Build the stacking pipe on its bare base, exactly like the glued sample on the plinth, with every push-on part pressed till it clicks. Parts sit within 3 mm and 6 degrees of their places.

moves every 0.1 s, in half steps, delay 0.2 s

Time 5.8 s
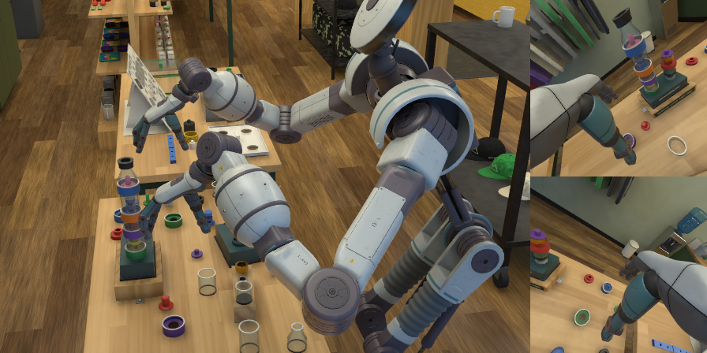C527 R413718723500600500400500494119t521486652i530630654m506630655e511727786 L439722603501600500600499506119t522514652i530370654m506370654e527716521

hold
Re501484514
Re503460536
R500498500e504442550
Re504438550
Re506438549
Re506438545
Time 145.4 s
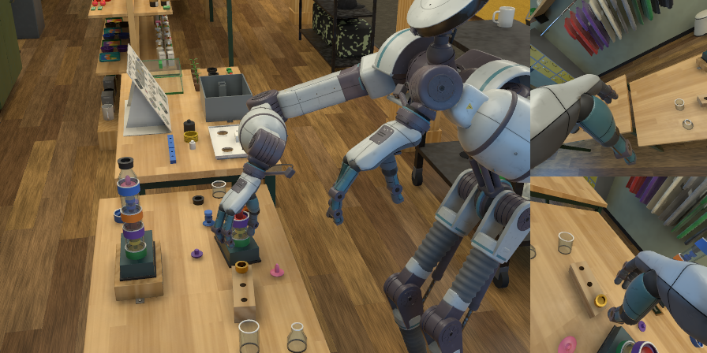C527 R476747633500600501423501436056t521520653i534596654m509596654e495706764 L543661524500600500590500544119t522514652i530370654m506370654e666663526

R501534492
R500522498
R498512500
hold
hold
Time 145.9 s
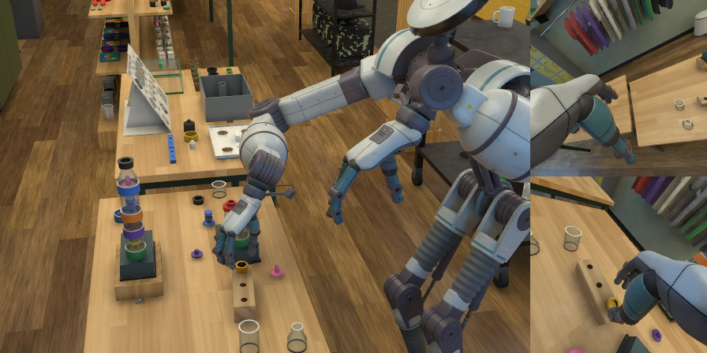C527 R476758628500600500425500434056t521520653i534596654m509596654e497711761 L543660525500600500590500544119t522514652i530370654m506370654e666663526

hold
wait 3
R503504507t500504500i499497500m500497500
R506508513t500505500i499496500m500495500
R505514515t500505500
R504518513t500504500i500496500m500495500
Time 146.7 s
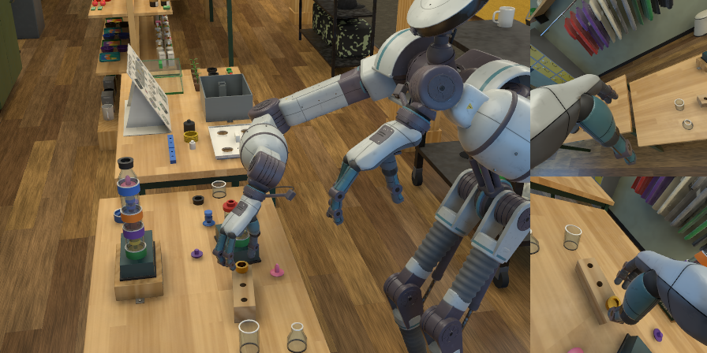C527 R476760629500600500425500434053t521521653i534594654m509594654e497712761 L543661524500600500590500544119t522514652i530370654m506370654e666663526

R503522507t500504500m500495500
R502524502t500504500i500497500m500495500
R502518498t500504500i500497500m500495500
R500512498t500504500i500497500m500495500
R500506500t500504500i500497501m500495500
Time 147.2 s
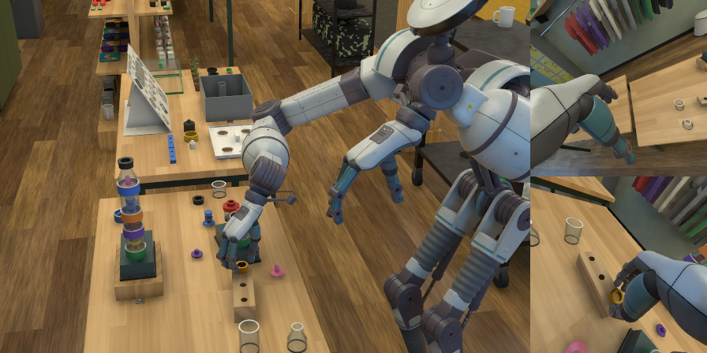C527 R477765631500600500425500434040t521528653i533589654m509586654e499714764 L543660525500600500590500544119t522514652i530370654m506370654e666663526

Rt500504500i500497501m500495500
Rt500504500i500496500m500499500
Rt500499500i500494500m500501500
Ri500494500
Ri500498500
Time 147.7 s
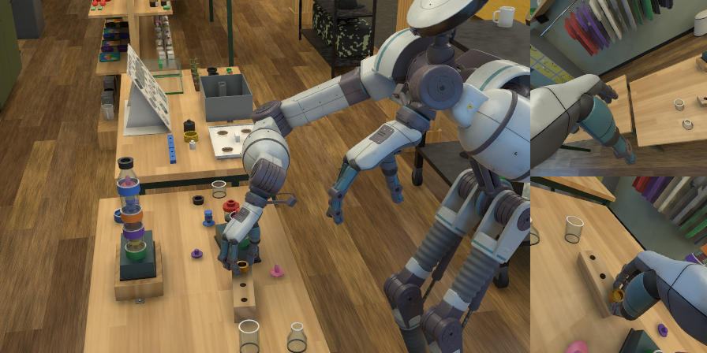C527 R477766631500600500425500434031t522532654i533584655m509582655e499715764 L543660525500600500590500544119t522514652i530370654m506370654e666663526

Rt500505499m500497499
Rt500507499
Rt500506499
Ri500498499
Rt500505499m500497499
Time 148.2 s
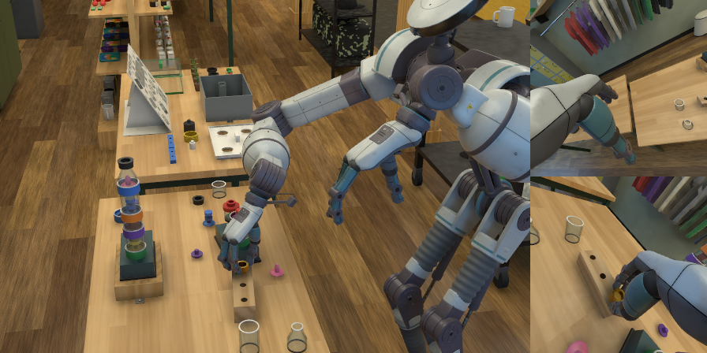C527 R477766631500600500425500434029t522533653i534582655m509582654e499715764 L543660525500600500590500544119t522514652i530370654m506370654e666663526

Ri500497499
hold
hold
R500492500
R500482500t500506499
R500466500m499496499
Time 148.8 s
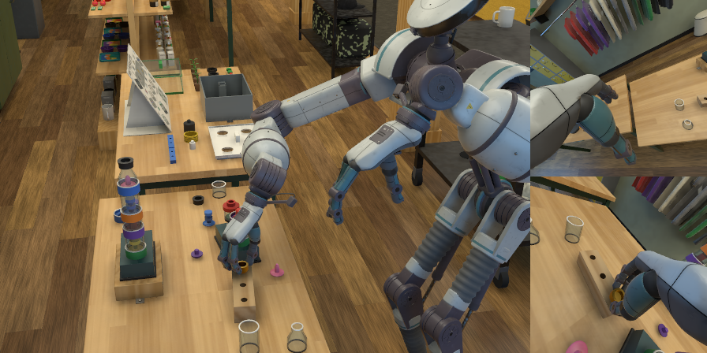C527 R477766631500600500425500434029t522533653i534581654m509582654e499715764 L543660525500600500590500544119t522514652i530370654m506370654e666663526

R500452502e486474500
R499432506e483464503
R496420513t500506499e484462507
R494408525500502500500t500507499e487458518
R493410541502504498500i499497499e489454529
